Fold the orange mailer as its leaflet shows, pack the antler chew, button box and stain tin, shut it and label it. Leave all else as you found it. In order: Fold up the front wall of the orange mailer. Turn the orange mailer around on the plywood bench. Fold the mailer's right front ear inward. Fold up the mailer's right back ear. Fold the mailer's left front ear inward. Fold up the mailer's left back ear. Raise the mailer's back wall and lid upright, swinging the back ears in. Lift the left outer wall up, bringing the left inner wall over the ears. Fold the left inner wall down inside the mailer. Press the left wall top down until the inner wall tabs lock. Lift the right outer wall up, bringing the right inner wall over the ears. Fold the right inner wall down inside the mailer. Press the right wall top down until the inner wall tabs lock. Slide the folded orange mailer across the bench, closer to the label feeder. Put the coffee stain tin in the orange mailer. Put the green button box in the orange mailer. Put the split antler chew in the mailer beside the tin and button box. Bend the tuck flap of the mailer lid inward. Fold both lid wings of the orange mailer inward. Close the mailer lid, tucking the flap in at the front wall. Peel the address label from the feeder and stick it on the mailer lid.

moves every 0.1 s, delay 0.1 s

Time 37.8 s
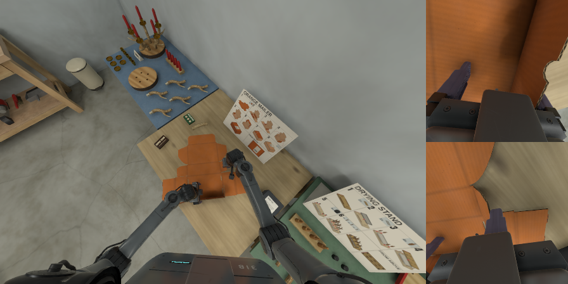C569 R523731295492600499599508510000e553655212 L480745256518598502510500401093e416652195

R469501497500500504500
R471510497500500503500
R474517497
R481523498
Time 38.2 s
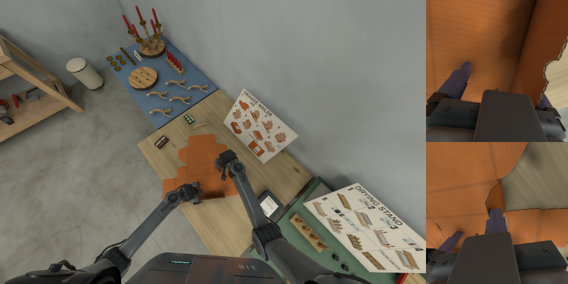C569 R509733294486599499599514510000e548654214 L480745256518598502510500401093e416652195

R489526499
R495522499
R499514500
R500507500
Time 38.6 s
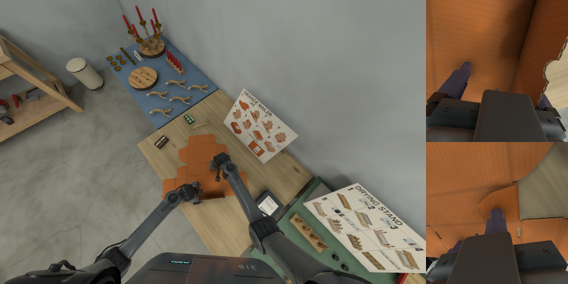C569 R504742294486599499599514510000e547653219 L480745256518598502510500401093e416652195

hold
hold
hold
hold
R502498500
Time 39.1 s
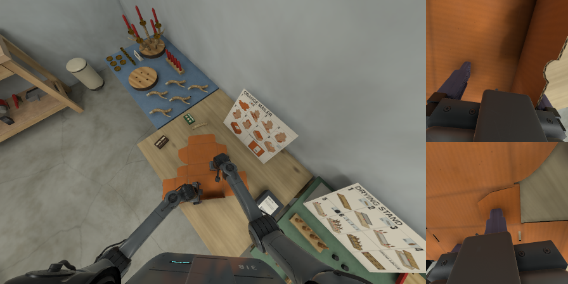C569 R504743293486599499599514510000e547653219 L480745256518598502510500400093e416652195

R505489501
R510480501
R516478502500500498500
R522481502500500495500
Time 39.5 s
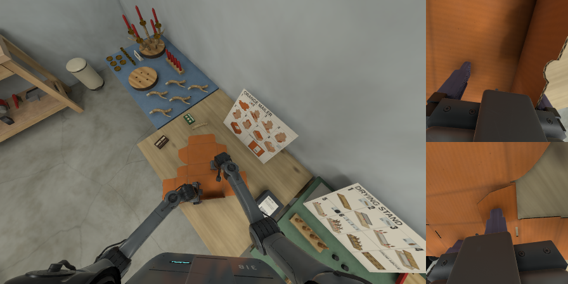C569 R507737294486599499599514510000e549654215 L480745256518598502510500400093e416652195

R527487503501500493500
R528493503501500493500
R518497502500500495500
R506499501
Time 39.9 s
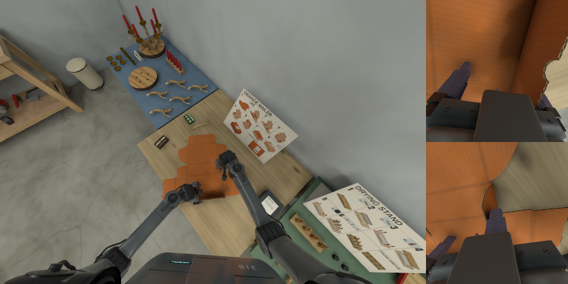C569 R518732295495600500599504510000e555654214 L480745256518598502510500400093e416652195

hold
hold
hold
hold
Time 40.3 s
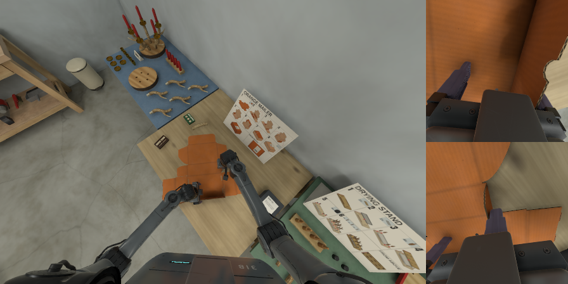C569 R519732295496600500599504510000e555654215 L480745256518598502510500400093e416652195

R499481497500498500540 L501487495
R498464492500493501540 L502465491
R493473481501482502540 L501452491
R489489471501470503540 L498454492498498500460
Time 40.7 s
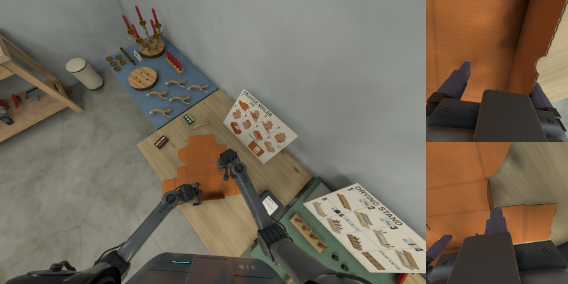C569 R518723292495600500598505518000e555655208 L480734254518598500510498400094e418650188

R487497466501465503540 L493469490498486501460
R487499466501465503540 L490484487499474502460
R486500465501464504540 L486494483499468502500
R486499465502464504540 L485498482499466502500
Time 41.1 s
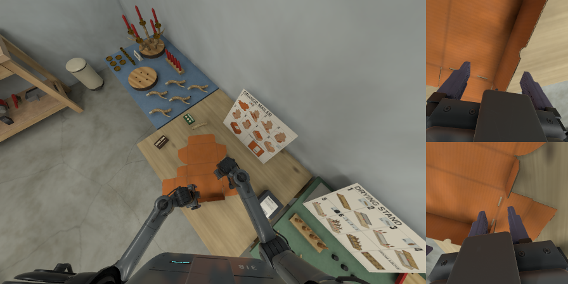C569 R512721278491600498575508565053e555655198 L477723249516599503536497407086e415646177

R487499465502465504533 L485500482500466501460
R487500466503466505500 L485500482501466500460
R486499466503466505500 L484500482501466500460
R487501467503466504500 L485500482502465499460e483486490
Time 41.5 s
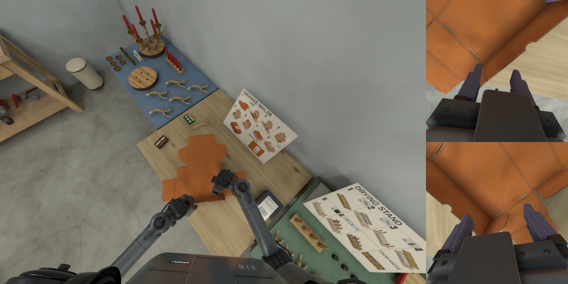C569 R506720262486599497530508595094e558655189 L470723241511599510578497438054e402639173

R489510473503471504500e519501502 L486501483502465499460
R491521480503478504500 L487505484502467498466
R496535492501488502500 L490517489502472498500
R499545502 L491530491502477498500
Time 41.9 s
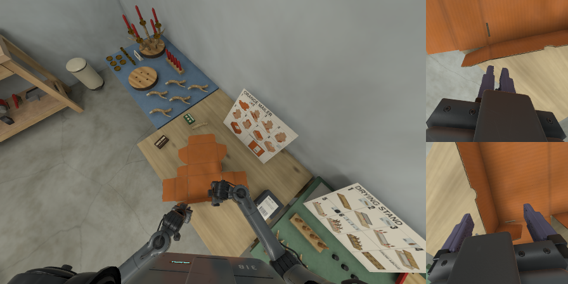C569 R501727251482598495490503599094e568655195 L464724234507598518599496484013e402634166

R500539516 L494540496502483499500
R499528525 L498543499501488499500
R498518521 L500528501501493499500
R499512511
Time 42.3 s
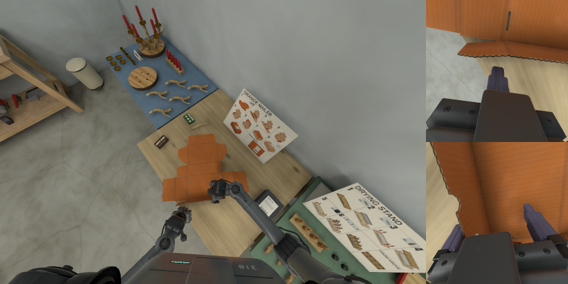C569 R501742258482598494489504599094e568655206 L462741232504598521599494508000e411637164

R499510503
R500510500501500500500
L500500501
R500509499
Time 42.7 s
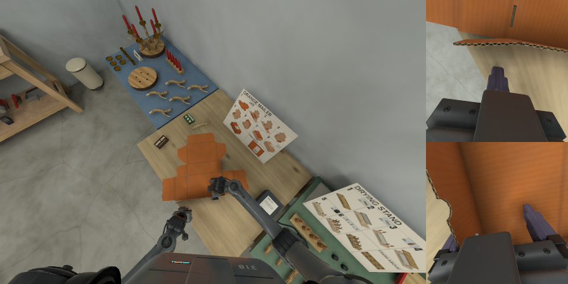C569 R500744260482598497489501599093e569655208 L462742232504598521599494509000e411637164

hold
hold
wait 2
L498499500
L497499501
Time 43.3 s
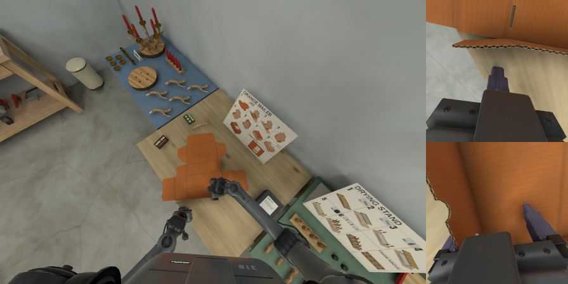C569 R500744260482598498490500599093e570655208 L462742232505598521599494509000e411637164

hold
hold
hold
L488500506499500498500
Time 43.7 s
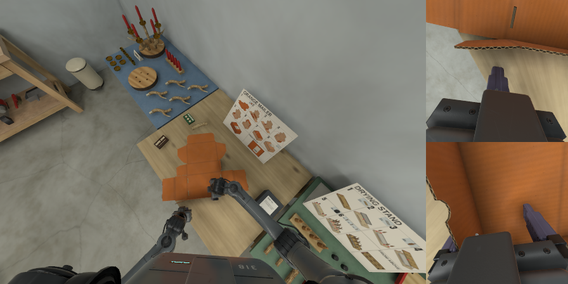C569 R500744260482598498490500599093e570655208 L462742232504598521599494509000e411637164

L477500513499499497500
L473499519499499497500
L477499523499500496500e491502508
L483500527498501495500
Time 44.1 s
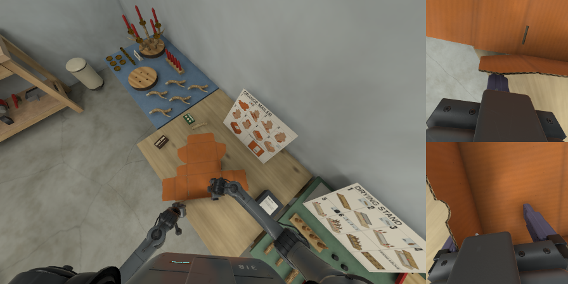C569 R500744260482598498490500599093e570655208 L452742239509598520599489510000e407637165

L490500528498501495500
L499499529498500495500
L506499530498500495500
L516499529499501496500
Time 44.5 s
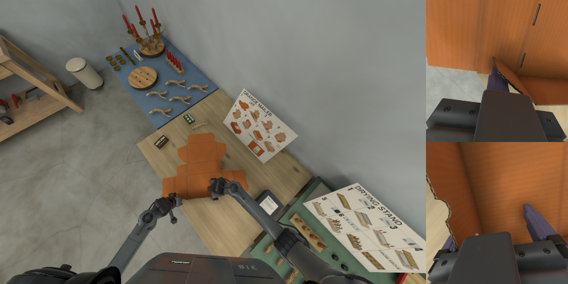C569 R500744260482598498490500599093e570655208 L451741252517597516598481509000e411642172

L524500524499501497500
L527500516499500498500
L525500509499500498500
L525500501
